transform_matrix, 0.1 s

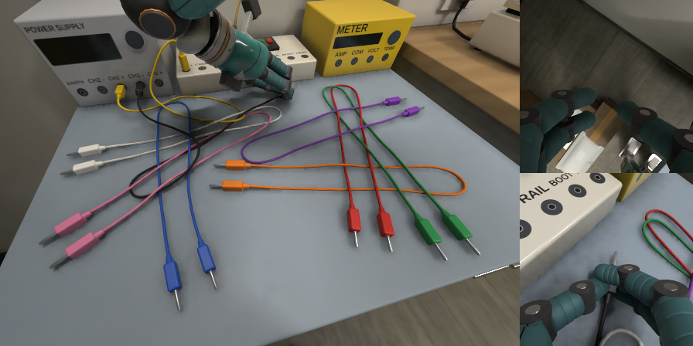R 531 -150 21, 25 -70 -67, -76 -57 32, 0, tips 0 -5 143, 12 -2 142, -12 13 148. L 449 424 237, 13 31 -94, 53 -82 -20, 18, tips 0 18 146, 12 -18 147, -12 -17 147. Base. Head -15 52. Camera 181 -19 236, 59 -15 -79, -25 -97 0
right matrix: 0.604 -0.758 0.246 0.531 -0.427 -0.568 -0.703 -0.150 0.673 0.319 -0.667 0.021; gripper: 0.000; thumb: 0.000 -0.005 0.143; index: 0.012 -0.002 0.142; middle: -0.012 0.013 0.148
left matrix: 0.835 0.534 0.134 0.449 0.476 -0.823 0.311 0.424 0.276 -0.196 -0.941 0.237; gripper: 0.018; thumb: 0.000 0.018 0.146; index: 0.012 -0.018 0.147; middle: -0.012 -0.017 0.147
base: 0.000 0.000 0.000
head: -0.254 0.913

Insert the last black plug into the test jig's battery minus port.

right matrix: 0.603 -0.759 0.247 0.531 -0.428 -0.568 -0.703 -0.150 0.673 0.318 -0.667 0.033; thumb: 0.000 0.014 0.132; index: 0.012 -0.010 0.137; middle: -0.012 -0.014 0.134
left matrix: 0.835 0.534 0.135 0.449 0.476 -0.823 0.311 0.424 0.277 -0.195 -0.941 0.238
head: -0.251 0.912
